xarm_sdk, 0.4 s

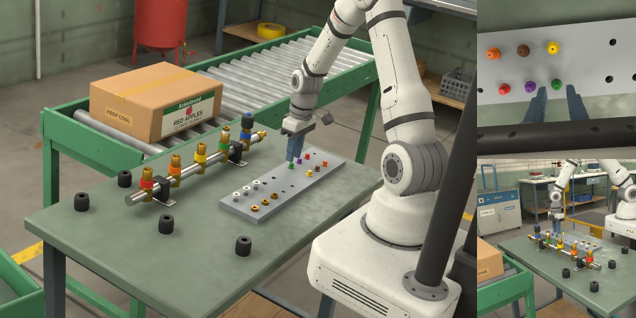R 480 -209 57, 0 0 -100, -6 100 0, 28. Base. Camera -378 1245 866, 52 -73 -45, -77 -63 12
arm.set_servo_cartesian([480.2, -209.4, 56.6, 179.8, 0.2, -176.8])
arm.set_gripper_position(217)
base.move(0.0, 0.0, 0.0)

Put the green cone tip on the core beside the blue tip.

arm.set_servo_cartesian([480.9, -209.4, 38.3, 179.9, 0.2, -176.8])
